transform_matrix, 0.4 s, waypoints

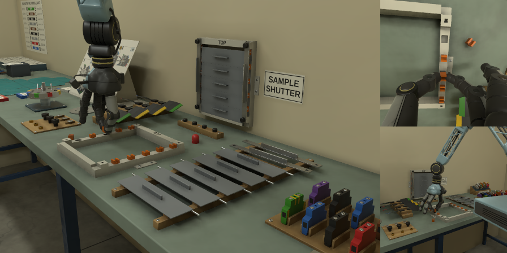R 513 294 901, -2 6 -100, -18 98 6, 8, tips 0 -18 175, 30 94 177, 0 14 178, -30 95 176. Camera 214 -790 1225, 46 84 -29, 88 -48 0
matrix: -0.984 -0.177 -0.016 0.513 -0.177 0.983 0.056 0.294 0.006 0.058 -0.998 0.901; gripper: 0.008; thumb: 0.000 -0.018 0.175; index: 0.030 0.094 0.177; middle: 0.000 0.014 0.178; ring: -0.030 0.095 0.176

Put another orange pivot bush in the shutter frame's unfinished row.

matrix: -0.984 -0.176 -0.016 0.512 -0.176 0.983 0.058 0.294 0.006 0.060 -0.998 0.900; gripper: 0.000; thumb: 0.000 -0.007 0.171; middle: 0.000 -0.003 0.170
